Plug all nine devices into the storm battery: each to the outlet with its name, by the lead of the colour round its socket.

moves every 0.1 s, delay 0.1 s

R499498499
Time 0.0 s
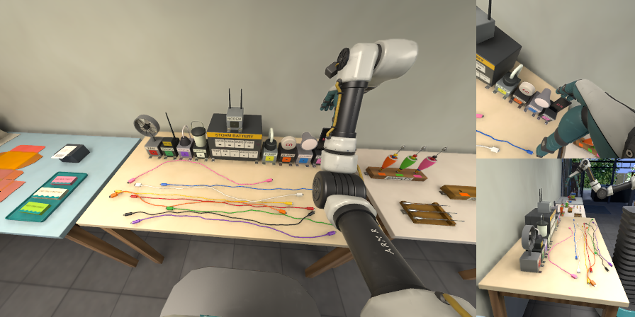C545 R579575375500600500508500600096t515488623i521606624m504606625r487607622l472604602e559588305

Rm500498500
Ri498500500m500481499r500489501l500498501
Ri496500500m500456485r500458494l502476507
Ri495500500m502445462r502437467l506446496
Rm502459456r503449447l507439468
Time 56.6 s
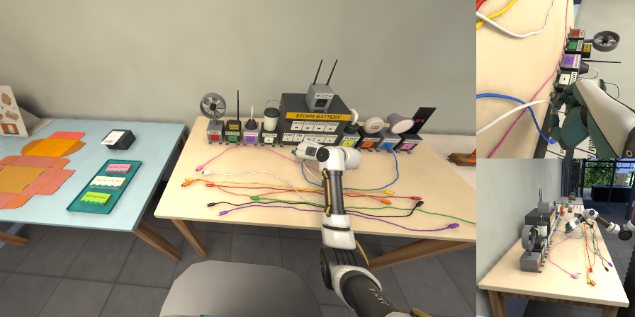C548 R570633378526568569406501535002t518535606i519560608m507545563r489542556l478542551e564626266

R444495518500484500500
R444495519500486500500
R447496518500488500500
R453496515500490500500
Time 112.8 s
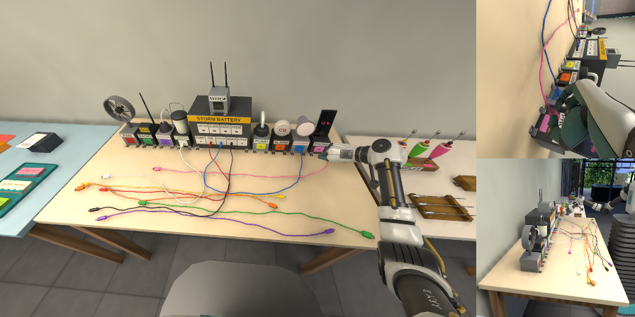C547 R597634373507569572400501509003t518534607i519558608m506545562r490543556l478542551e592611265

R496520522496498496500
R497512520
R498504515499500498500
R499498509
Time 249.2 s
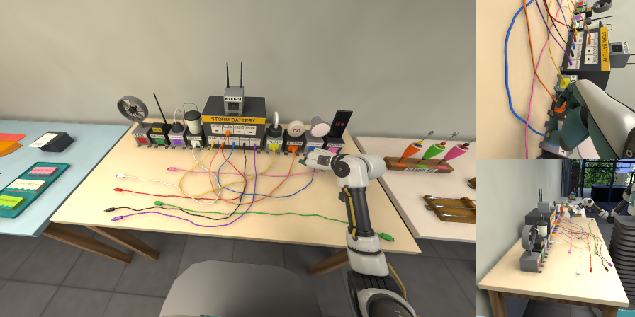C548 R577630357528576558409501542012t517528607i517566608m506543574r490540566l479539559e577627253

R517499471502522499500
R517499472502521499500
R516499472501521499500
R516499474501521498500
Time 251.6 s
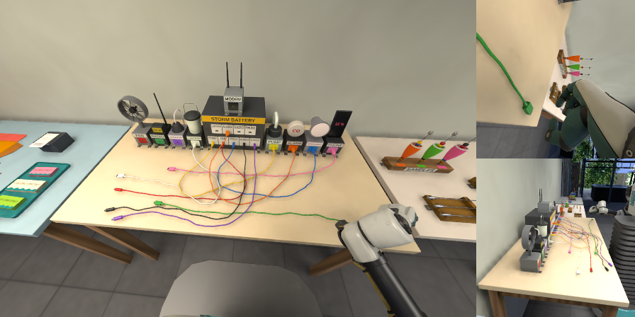C547 R621631291566569470542499591012t517528607i517566608m506543574r490540566l479539559e592619209

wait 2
R499499501
R499499502
hold
R498499502
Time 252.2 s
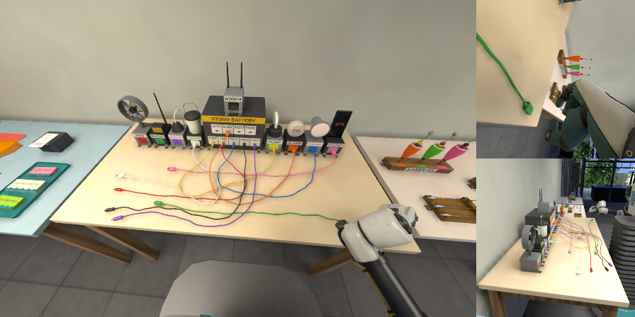C547 R621631291566568470542500591012t517528607i517566608m506543574r490540566l479539559e592619209

hold
hold
hold
R500512500
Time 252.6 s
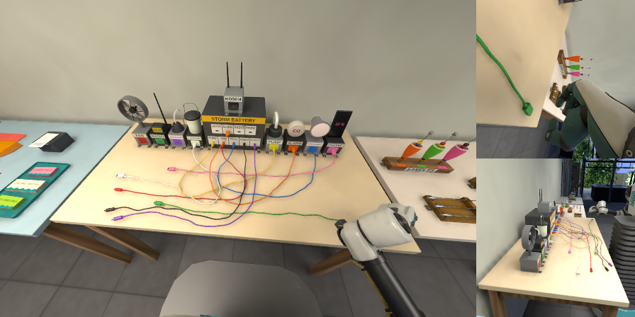C547 R621631292566568470542500591012t517528607i517566608m506543574r490540566l479539559e591619210

R502526500
R502534499
R501531499
R500525500
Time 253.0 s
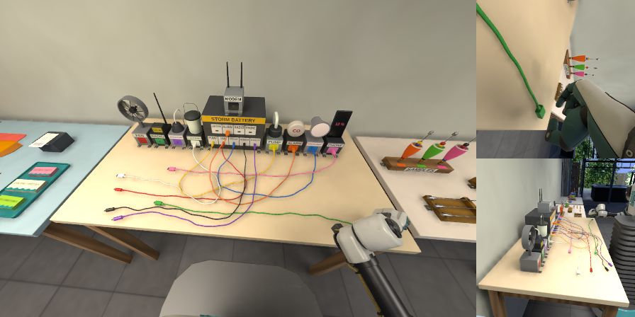C547 R622641292566568469542500591012t517528607i517566608m506543574r490540566l479539559e587622207

R500519500
R499510501
hold
hold
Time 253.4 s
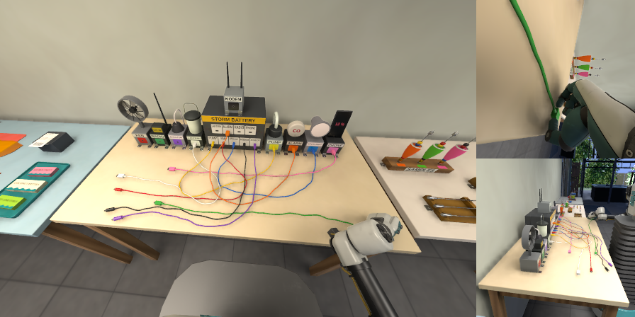C547 R623648291566568469542500591012t517528607i517566608m506543574r490540566l479539559e582624206

R499498500t501505500i501495500
hold
Ri501494500
Rt500502500i501494500
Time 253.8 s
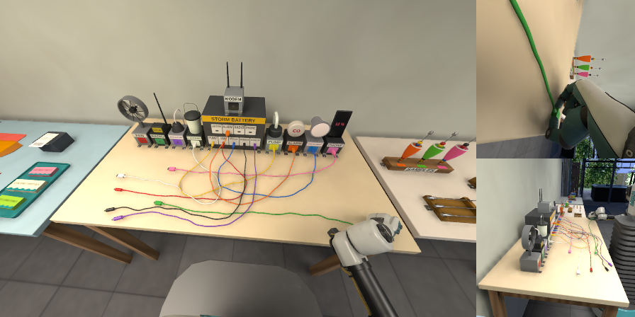C547 R623648291566568470542500591006t518531607i518563608m506543574r490540566l479539559e582624206

Rt500501498i501495497m500500499r500500499l500500499
Rt500507496i501492495m500500497r500500497l500500498
Rt501512493i502489492l501500497
Rt501510495i501491495m500500497r500500497
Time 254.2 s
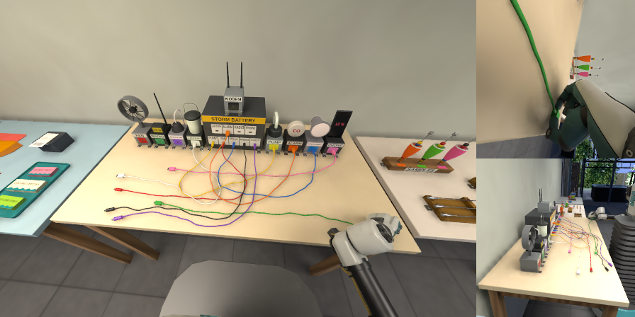C547 R622648291566568470542500591005t518531606i518560608m506544572r490540564l479539558e582624206

Rt500507497i501492497m500500497r500500497l501501497
Rt500505498i501493497m500500497
Rm500500497r500500497l500500498
Rm500500497r500501497l500500498
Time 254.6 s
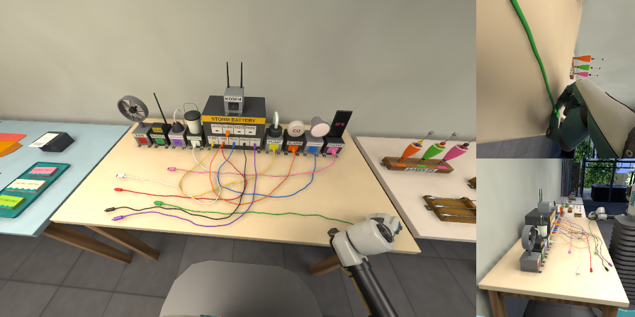C547 R623648291566568470542500591005t518532606i518561608m506544568r490540561l479540555e582624206

R499490503t501508496i502491495m500500497l500500498
R498475506t501509496i502490495m500500497r500501498l500501498
R495467518t501510496i502489495r500501498
R489472535m500501498l500501499
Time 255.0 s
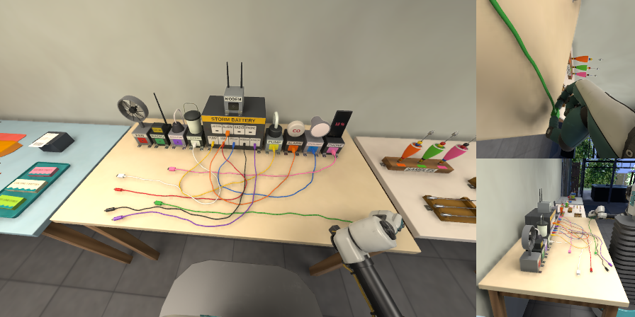C547 R622642293566568470542499591005t518532606i518561608m506544565r490541558l479540552e584624207

R484482550499497500500r499501499l500501499
R481489557499490500500t501510495m500501499r499501499
R482493555500484499500l500501499
R485494549500480499500t501511495i503489494r500501499
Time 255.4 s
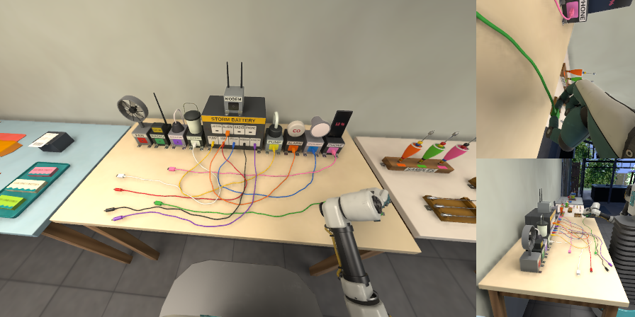C548 R617636311568568474535501594006t518532607i518560609m506545563r490542556l478541551e571633227

R486495544500479500500t501513493i503487492
R486494540501478500500t501515492i502485491
R484495537501478500500t502517491i502483489
R483494532501478500500t502519490i499482488
